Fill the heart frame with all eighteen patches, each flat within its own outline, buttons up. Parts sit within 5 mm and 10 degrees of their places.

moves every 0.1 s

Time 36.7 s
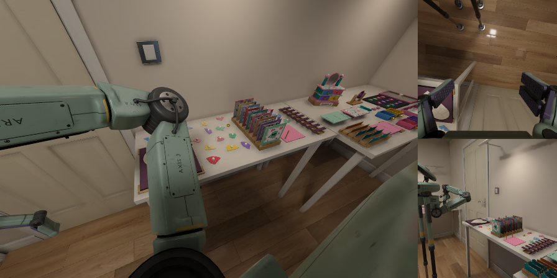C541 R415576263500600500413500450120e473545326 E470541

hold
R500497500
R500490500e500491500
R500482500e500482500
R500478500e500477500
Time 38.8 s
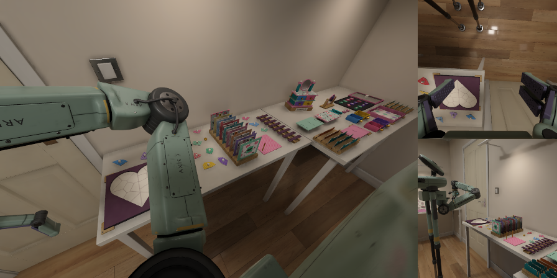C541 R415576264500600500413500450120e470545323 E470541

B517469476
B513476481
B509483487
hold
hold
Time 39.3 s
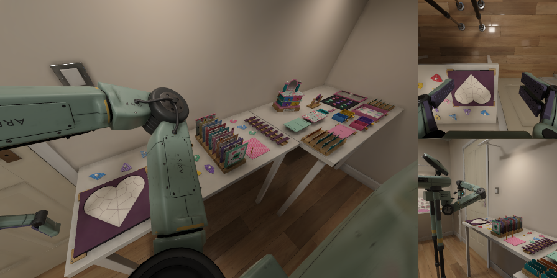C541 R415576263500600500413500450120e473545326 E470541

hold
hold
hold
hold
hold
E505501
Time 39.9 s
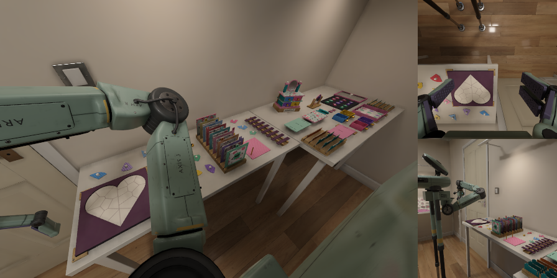C541 R415576264500600500413500450120e473545326 E470541

E526505
E558510
E590516
E612520
E617521
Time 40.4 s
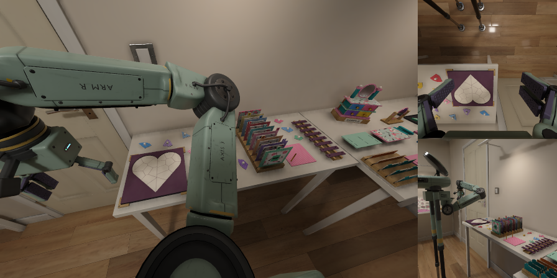C545 R434575294500600500401500486120e511544330 E492545

E603518
E573512
hold
hold
hold
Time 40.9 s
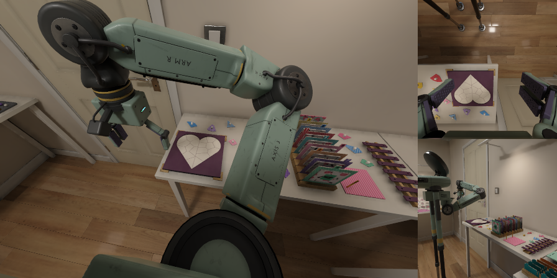C548 R456574312500600500401500517120e541543323 E510548

hold
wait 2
R500500501500500500460
R503500505500503500460
R508500511500507500460
R517500526500515500460
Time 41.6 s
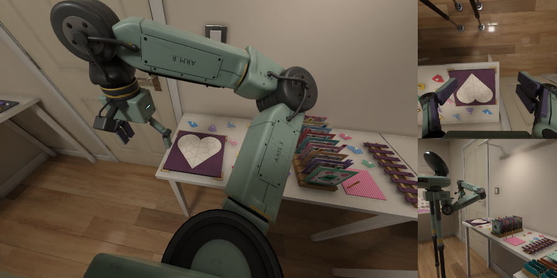C548 R459574315500600500403500524107e543543322 E510548

R526500541500523500460
R532500551500529500460
R535500555500532500460
R536500556501533499460
R535501555501532499460
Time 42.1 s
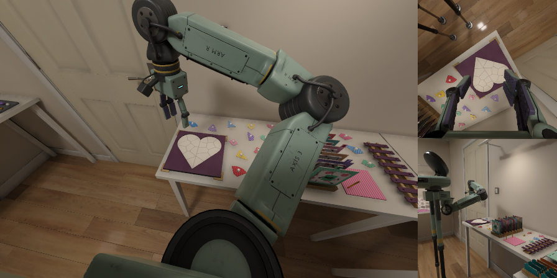C548 R476574343500600499430501572061e555545315 E510548

R535503556501532500460
R536508557501533500467
R535517555501532499500
R534527554501531499500
R531536550501529500500
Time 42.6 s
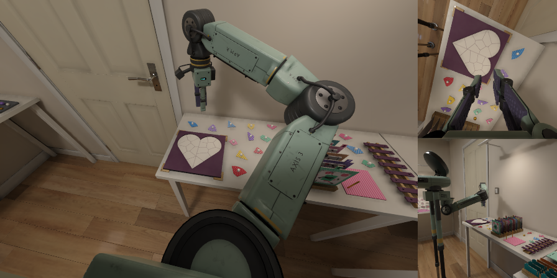C548 R495583372500600499482501598024e558547313 E510548

R529542546501527500500
R526547542501524499500
R521550535502520499500
R512552522502512500500
R505551510501505500500
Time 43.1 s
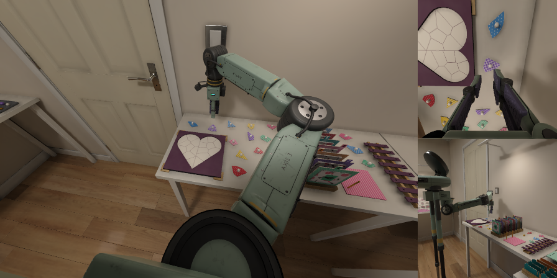C548 R506609390500600499517501599024e558558317 E510548

R501543503
R499532501
R499518500501500500500
R499509500
hold
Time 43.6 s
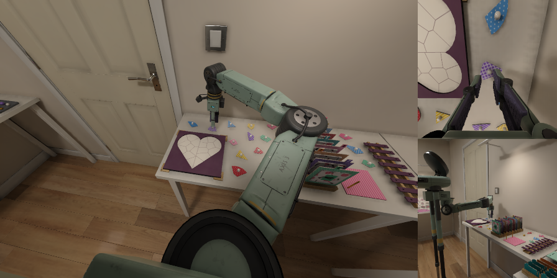C548 R506621390500600500517500598024e560565318 E510548

hold
R500500500
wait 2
R498503502
R497506504
R498514504
R499519502
